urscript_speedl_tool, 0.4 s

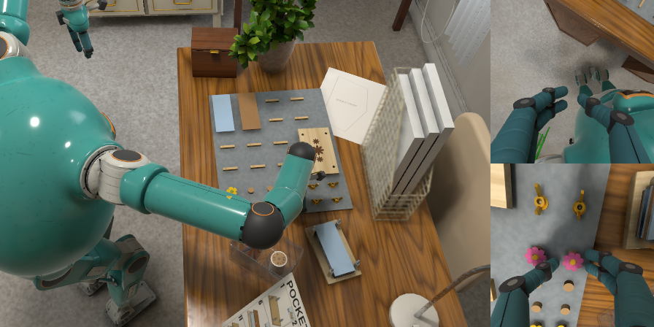R 190 1247 682, 1 100 0, 30 -1 -95, 38, tips 0 -28 145, 12 27 147, -12 27 146. L -372 951 960, -1 100 0, 51 0 -86, 14, tips 0 16 146, 12 -14 147, -12 -14 147. Base. Camera 1271, 4 84 54, 100 -5 0

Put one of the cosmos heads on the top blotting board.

speedl(in_tool([0.000, 0.000, 0.000, 0.00, 0.00, 0.00]), a=5) # right
rq_move(201) # right
set_thumb([0.000, 0.014, -0.001]) # right
set_index([0.000, -0.016, -0.001]) # right
set_middle([0.000, -0.018, 0.000]) # right
speedl(in_tool([0.000, 0.000, 0.000, 0.00, 0.00, 0.00]), a=5) # left
rq_move(226) # left
set_thumb([0.000, 0.000, 0.000]) # left
set_index([0.000, 0.000, 0.000]) # left
set_middle([0.000, 0.000, 0.000]) # left
set_base([0.000, 0.000, 0.000])
